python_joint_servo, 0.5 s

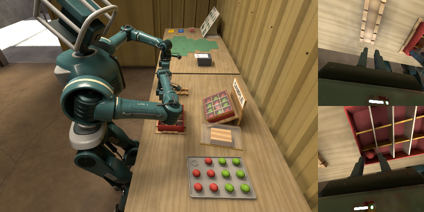R joints 70 -1 -86 89 70 -94 103, 367 92 66, 0 -1 -100, -25 -97 1, 41. L joints 96 65 -101 111 -89 84 -148, 419 297 140, -1 -1 -100, -24 -97 1, 20. Torso joints 413. Base. Camera 224 -758 746, 10 78 -62, 99 -16 -4
right.servo_j([1.224, -0.013, -1.508, 1.556, 1.224, -1.640, 1.799])
right.gripper.move(0.041)
left.servo_j([1.682, 1.127, -1.770, 1.942, -1.553, 1.461, -2.580])
left.gripper.move(0.020)
torso.move(0.413)
base.move(0.000, 0.000, 0.000)

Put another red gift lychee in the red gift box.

right.servo_j([1.264, 0.046, -1.453, 1.639, 1.272, -1.699, 1.808])
left.servo_j([1.682, 1.125, -1.770, 1.942, -1.553, 1.462, -2.578])
